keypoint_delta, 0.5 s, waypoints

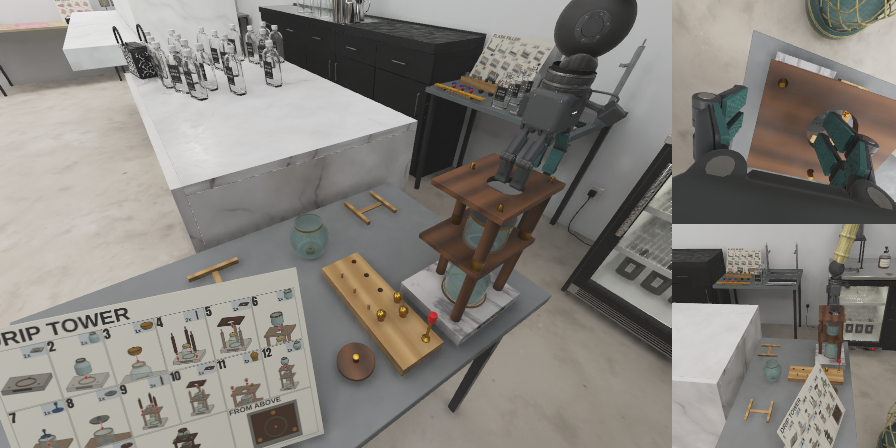R 349 291 500, -1 100 0, -83 -1 -56, 92. Camera 1382, 0 64 77, 100 0 0

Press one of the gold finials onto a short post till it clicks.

R454452484471498480537502525
